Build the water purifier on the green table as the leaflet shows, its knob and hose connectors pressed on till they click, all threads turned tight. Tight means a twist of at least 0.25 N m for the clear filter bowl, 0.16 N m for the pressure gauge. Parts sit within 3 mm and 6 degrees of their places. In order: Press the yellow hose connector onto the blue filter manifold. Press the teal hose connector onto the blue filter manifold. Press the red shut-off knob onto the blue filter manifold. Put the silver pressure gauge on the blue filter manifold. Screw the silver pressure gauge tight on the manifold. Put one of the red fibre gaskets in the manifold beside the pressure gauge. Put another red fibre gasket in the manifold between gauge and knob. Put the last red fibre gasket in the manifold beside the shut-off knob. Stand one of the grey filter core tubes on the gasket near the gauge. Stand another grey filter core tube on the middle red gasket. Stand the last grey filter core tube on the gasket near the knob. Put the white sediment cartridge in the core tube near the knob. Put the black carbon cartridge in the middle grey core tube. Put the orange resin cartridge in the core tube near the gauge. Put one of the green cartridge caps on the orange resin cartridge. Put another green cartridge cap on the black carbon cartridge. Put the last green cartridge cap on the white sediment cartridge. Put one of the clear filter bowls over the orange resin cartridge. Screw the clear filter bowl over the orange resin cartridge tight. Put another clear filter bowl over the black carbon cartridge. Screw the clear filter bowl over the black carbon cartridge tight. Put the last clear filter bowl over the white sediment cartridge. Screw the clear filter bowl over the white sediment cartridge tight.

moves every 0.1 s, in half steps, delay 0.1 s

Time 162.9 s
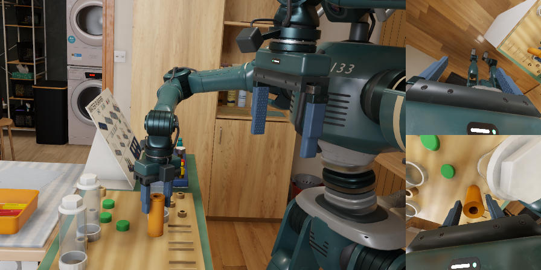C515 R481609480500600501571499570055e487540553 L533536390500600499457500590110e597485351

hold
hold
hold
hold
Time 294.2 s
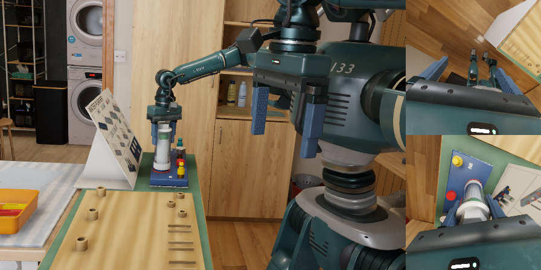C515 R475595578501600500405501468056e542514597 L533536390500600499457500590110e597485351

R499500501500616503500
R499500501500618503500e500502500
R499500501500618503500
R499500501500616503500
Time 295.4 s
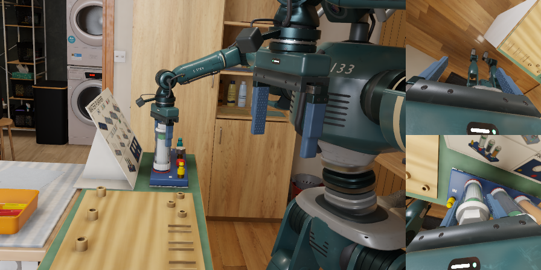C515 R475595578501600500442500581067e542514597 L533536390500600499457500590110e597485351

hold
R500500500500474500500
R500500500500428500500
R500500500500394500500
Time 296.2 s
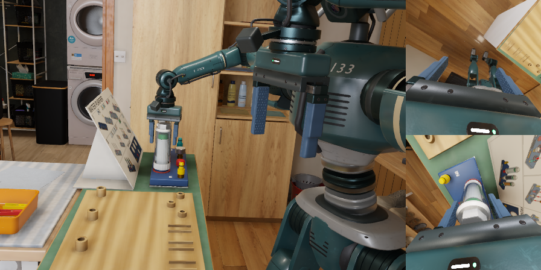C515 R475596578501600500404501473067e542514597 L533536390500600499457500590110e597485351

R499500499501380501500e504504502
R500498500500382500500
R500500500501382499500
R500500500501382499500
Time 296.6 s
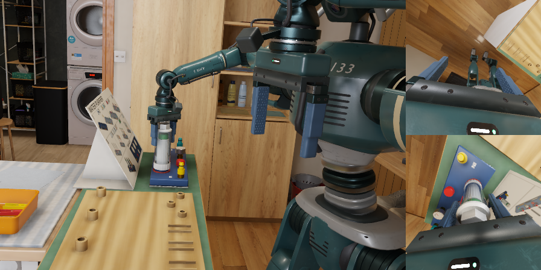C515 R475596578500600501459501409067e542514597 L533536390500600499457500590110e597485351

R500500500500382500500e504506502
R500500500500380500500
R500500500500380500500
R500500500501380499500
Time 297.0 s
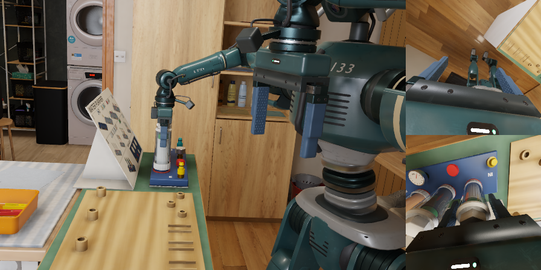C515 R475596578500600500544500410067e543515597 L533536390500600499457500590110e597485351

R500500500501382499500e504504502
R500500500500382500500
R500500500500380500500
R500500500500380500500
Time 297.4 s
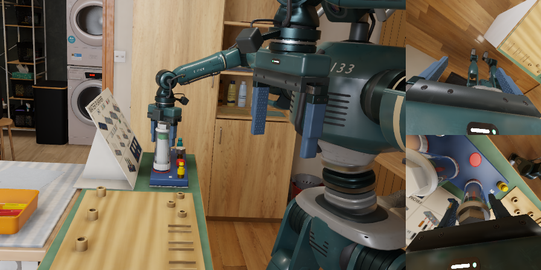C515 R475596578500600500594500465067e543515597 L533536390500600499457500590110e597485351

R500500500501380499500e504504502
R500500500501382499500
R500500500500382500500
R500500500500380500500
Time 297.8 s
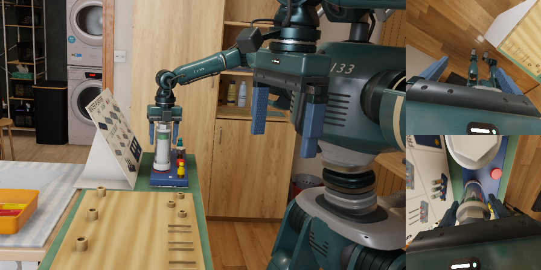C515 R475596578500600500587500550067e543515597 L533536390500600499457500590110e597485351

R500500500500380500500e504504502
R500500500501380499500
R500500500501382499500
R500500500500408500486
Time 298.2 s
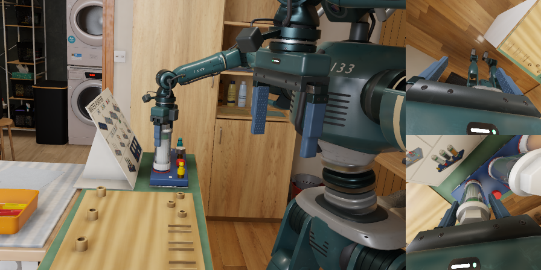C515 R475596578501600500517500599067e543515597 L533536390500600499457500590110e597485351

R500500500500454500500
hold
hold
R500500500500500500500
R500500500500500500496
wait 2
R500500500500548500500e504504502
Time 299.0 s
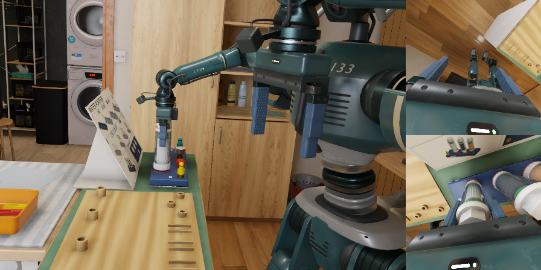C515 R475596578500600500496500600057e543515597 L533536390500600499457500590110e597485351

R500500500500598500500
R500500500500618500500
R500500500499618501500
R500500500499618501500e500502500
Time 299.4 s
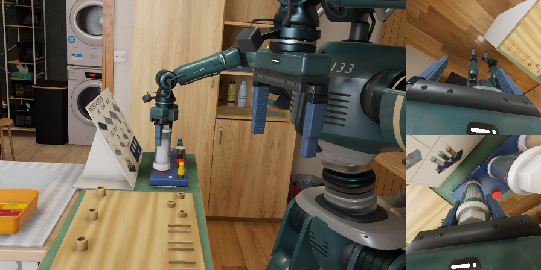C515 R475596578500600500559500581057e543515597 L533536390500600499457500590110e597485351

R500500500499620501500
R500500500499620501500
R500500500499620501500e503498500
R500500500499620501500
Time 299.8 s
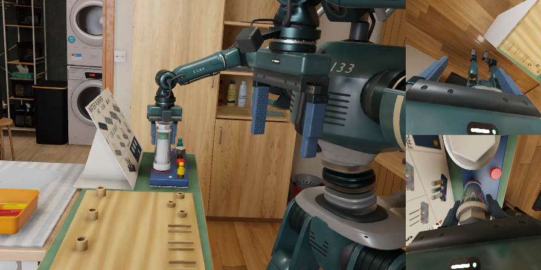C515 R475596578501600500600499507057e542515597 L533536390500600499457500590110e597485351

R500500500500620503500e503500500
R499500499500620503500
R499500499500620503500
R499500499500620503500e504504502
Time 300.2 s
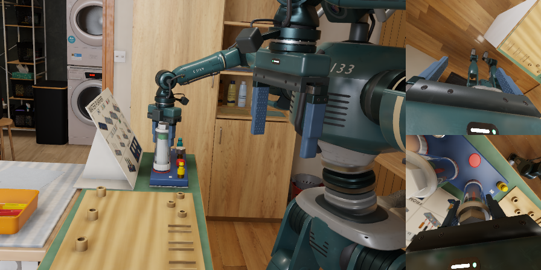C515 R475596578501600500569499428057e542515597 L533536390500600499457500590110e597486351

R499500501500618503500
R499500501500618503500
R499500501500618503500
R499500501500620503500
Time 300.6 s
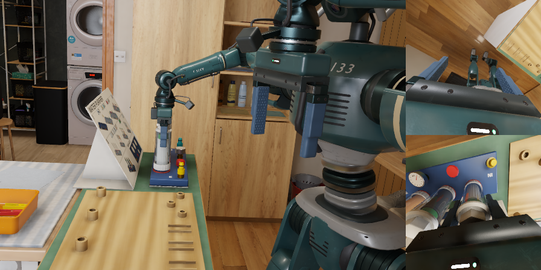C515 R475596578501600500479500402057e542515597 L533536390500600499457500590110e597485351

R499500501501620501500e500502500
R499500501501620501500
R499500501501618501500
R499500501501620501500e500500500
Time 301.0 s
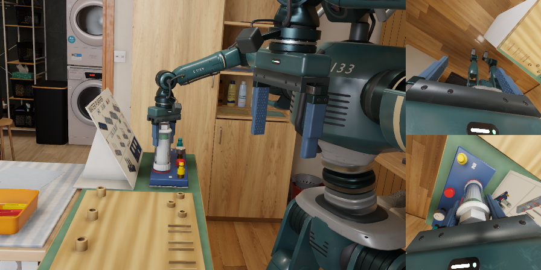C515 R475596578501600500411501454057e542514597 L533536390500600499457500590110e597485351

R499500501501620501500
R499500501501620501500
R499500501501620501500
R499500501501618501500e504504502
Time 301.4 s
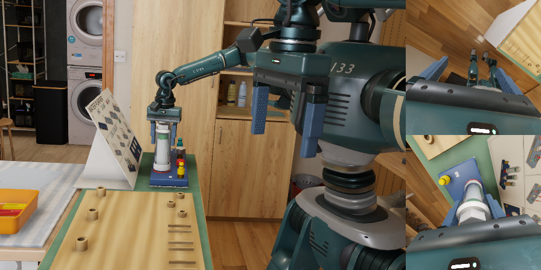C515 R475596578501600500404501529057e542514597 L533536390500600499457500590110e597485351

R499500501501610501511
R500500500501570501500
hold
R500500500500504500500
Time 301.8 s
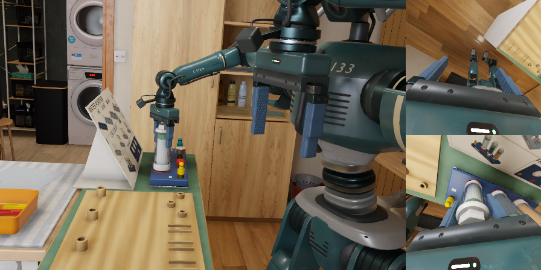C515 R475596578500600500441500580068e542514597 L533536390500600499457500590110e597485351

hold
hold
hold
R501502499500452500500
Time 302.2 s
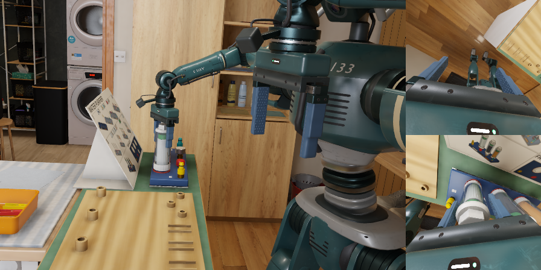C515 R475596578500600500441500580068e542514597 L533536390500600499457500590110e597485351

R501502499500402500500
R500500500501382499500
R500498500503382500500e500502500
R500500500500382500500
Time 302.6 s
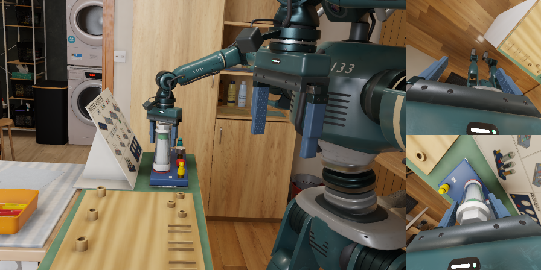C515 R475596578500600501400500505068e542514597 L533536390500600499457500590110e597485351

R501500501500380500500
R499500501500380500500e501506501
R500500500501380499500
R500500500500382500500
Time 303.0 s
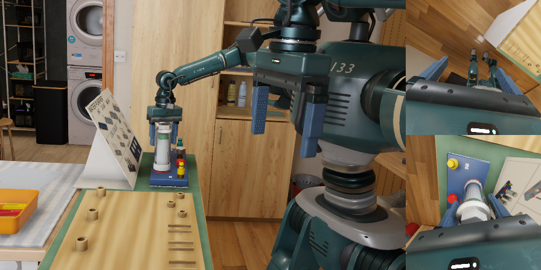C515 R475596578501600500433501426068e542515597 L533536390500600499457500590110e597485351

R500500500500382500500
R500500500501380501500e500504500
R500500500501380501500
R500500500500382500500
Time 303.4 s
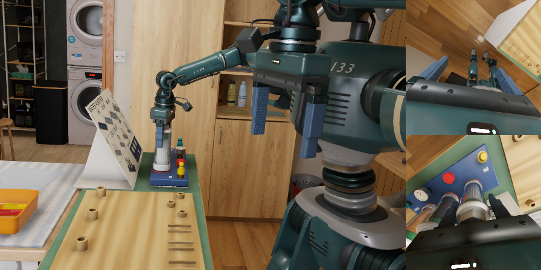C515 R475596578500600500503500400068e543515597 L533536390500600499457500590110e597485351

R500500500501382499500e500502500
R500500500501380499500
R500500500500380500500
R500500500500382500500e504504502
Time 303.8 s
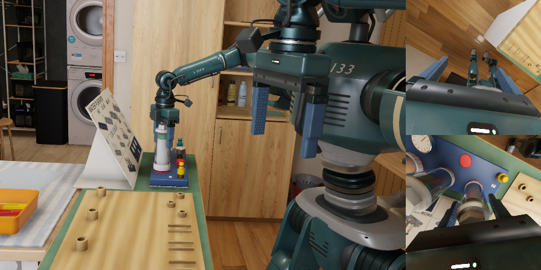C515 R475596578500600500585500447068e542515597 L533536390500600499457500590110e597486351

R500500500500382500500
R500500500500380500500
R500500500503380500500
R500500500503382500500e504504502
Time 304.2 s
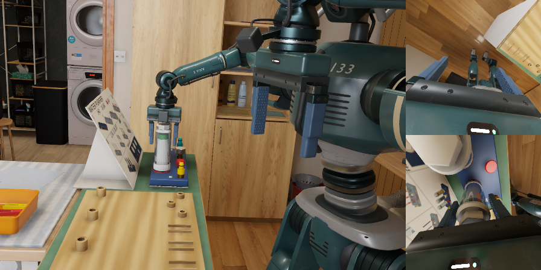C515 R475596578500600501595500531068e543515597 L533536390500600499457500590110e597485351

R500500500501382499500
R500500500500380500500
R500500500500380500500
R500500500501380499500e497504500
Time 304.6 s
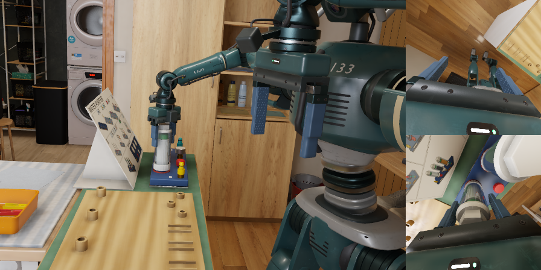C515 R475596578500600500547500588068e543515597 L533536390500600499457500590110e597485351

R500500500501390499486
R500500500500430500500
R500500500500474500500
hold
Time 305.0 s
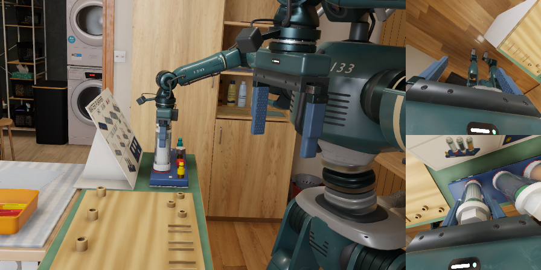C515 R475596578500600500495500600056e543515597 L533536390500600499457500590110e597485351

R500500500500500500500
R500500500500500500496
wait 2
R500500500500548500500
R500500500500598500500e500500500
R500500500500618500500
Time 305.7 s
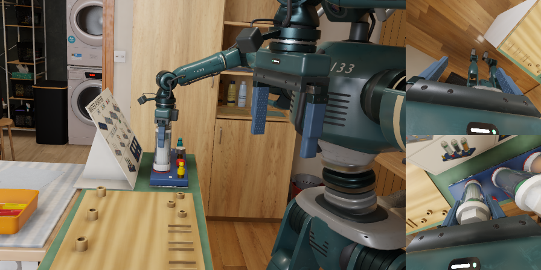C515 R475596578500600500540500592056e543515597 L533536390500600499457500590110e597485351

R500500500499618501500
R500500500499620501500e500502500
R500500500499620501500
R500500500499620501500
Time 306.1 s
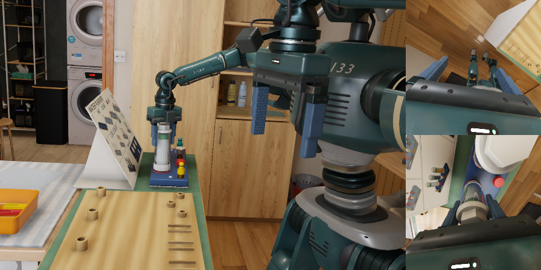C515 R475596578501600501592499538056e542515597 L533536390500600499457500590110e597485351

R500500500499618501500e500502500
R500500500499618501500
R500500500500618503500
R500500500500620503500
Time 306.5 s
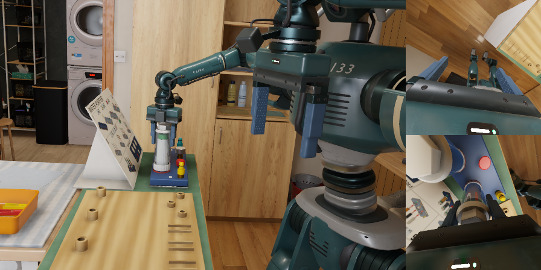C515 R475597578501600501589499455056e542515597 L533536390500600499457500590110e597485351

R500500500500620503500e507502502
R499500501500620503500
R499500501500620503500
R499500501500620503500
